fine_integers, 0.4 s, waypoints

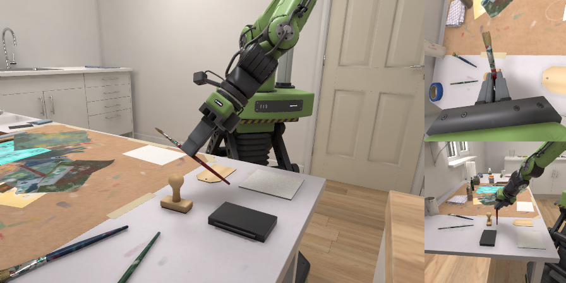R 402 -304 874, 2 -64 -77, -83 42 -37, 9. Camera 967 -412 1060, -92 25 -28, 26 97 2
40247,-30414,87431,12820,-23795,8766,922

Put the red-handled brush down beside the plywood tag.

32137,-33893,83724,12418,-27703,2766,36
